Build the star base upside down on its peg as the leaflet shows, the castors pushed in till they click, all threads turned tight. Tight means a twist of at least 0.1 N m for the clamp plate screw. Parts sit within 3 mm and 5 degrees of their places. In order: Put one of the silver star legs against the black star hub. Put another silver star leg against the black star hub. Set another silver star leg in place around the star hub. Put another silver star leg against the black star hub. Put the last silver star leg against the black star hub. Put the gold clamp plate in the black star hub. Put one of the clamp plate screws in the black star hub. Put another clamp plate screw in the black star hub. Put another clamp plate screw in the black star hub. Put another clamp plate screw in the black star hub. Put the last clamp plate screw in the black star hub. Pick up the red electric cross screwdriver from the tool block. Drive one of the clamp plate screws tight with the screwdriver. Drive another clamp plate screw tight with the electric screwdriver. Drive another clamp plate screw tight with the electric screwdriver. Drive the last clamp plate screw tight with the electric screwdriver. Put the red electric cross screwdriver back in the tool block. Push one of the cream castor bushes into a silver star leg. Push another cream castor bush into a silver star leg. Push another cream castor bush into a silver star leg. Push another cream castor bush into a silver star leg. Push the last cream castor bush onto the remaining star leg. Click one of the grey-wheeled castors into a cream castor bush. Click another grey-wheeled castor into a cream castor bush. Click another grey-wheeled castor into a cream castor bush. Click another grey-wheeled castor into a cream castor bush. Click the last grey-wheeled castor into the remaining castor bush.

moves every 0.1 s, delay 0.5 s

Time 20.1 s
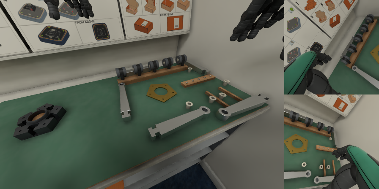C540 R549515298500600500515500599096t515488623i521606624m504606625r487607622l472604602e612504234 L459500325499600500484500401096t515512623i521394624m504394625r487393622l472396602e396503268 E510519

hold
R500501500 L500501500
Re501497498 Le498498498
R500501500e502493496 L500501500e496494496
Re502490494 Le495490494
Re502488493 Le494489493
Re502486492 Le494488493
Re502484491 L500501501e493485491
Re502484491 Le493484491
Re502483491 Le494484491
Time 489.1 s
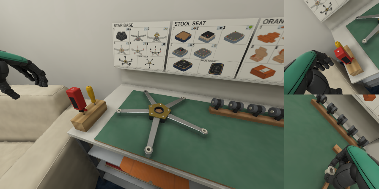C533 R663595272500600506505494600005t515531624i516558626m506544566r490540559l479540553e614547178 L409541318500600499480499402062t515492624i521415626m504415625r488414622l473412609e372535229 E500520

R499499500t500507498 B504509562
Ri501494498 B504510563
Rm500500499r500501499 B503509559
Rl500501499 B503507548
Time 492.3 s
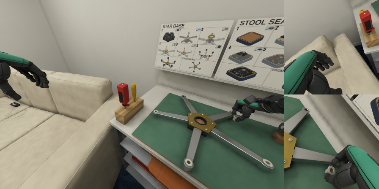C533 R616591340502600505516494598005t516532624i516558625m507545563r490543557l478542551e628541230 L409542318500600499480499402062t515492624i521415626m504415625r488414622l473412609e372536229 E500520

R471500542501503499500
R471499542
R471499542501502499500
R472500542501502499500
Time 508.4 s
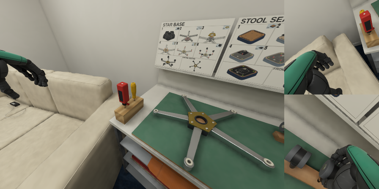C533 R684584308494600496558507581041t517518624i521575625m504573625r487574622l472571609e628540219 L409540318500600499480499402062t515492624i521415626m504415625r488414622l473412609e372535229 E500520

R449500492499486501500
R449500492499486501500
R449500492499486501500e495504483
R448499492499486501500e495505484
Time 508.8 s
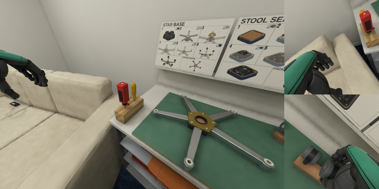C533 R673580306495600495549507587041t517518624i520575625m503573625r488574622l472571609e628541211 L409540318500600499480499402062t515492624i521415626m504415625r488414622l473412609e372535229 E500520

R448499492499486501500e496503488
R449500492499486501500e496502489
R451500493499487500500t500545482m501487496e497501492
R453501493499488500500e498502495
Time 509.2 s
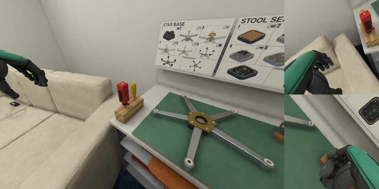C533 R651579302497600493530507595041t517518624i520575625m503573625r488574622l472571609e625541201 L409540318500600499480499402062t515492624i521415626m504415625r488414622l473412609e372535229 E500520

R460502494500489501500
R469506495500491501500
R480507497499495501500
R491503499
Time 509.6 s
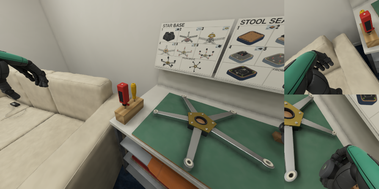C533 R629580299499600492510508599041t517518624i520575625m503573625r488574622l472571609e623543195 L409541318500600499480499402062t515492624i521415626m504415625r488414622l473412609e372535229 E500520

hold
R500499500
hold
R501501500500499500500
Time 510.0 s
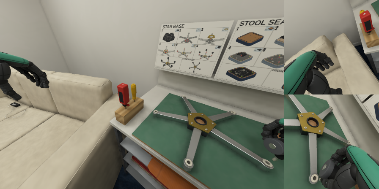C532 R612582296501600492494508599041t516518624i520575625m504573625r488574622l472571609e623544193 L409542319500600499480499402062t515492624i521415626m504415625r488414622l473412609e372536230 E500520

R501505500
R501507500500500501500
R500506500
R500506500
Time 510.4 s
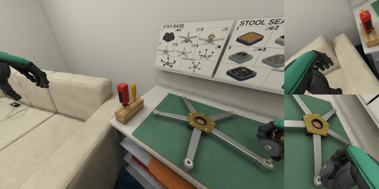C533 R610583296500600491493509599041t516518624i520575625m504573625r488574622l472571609e623544193 L409542318500600499480499402062t515492624i521415626m504415625r488414622l473412609e372536229 E500520

R500507500
R500505499
R500502500
R500500500
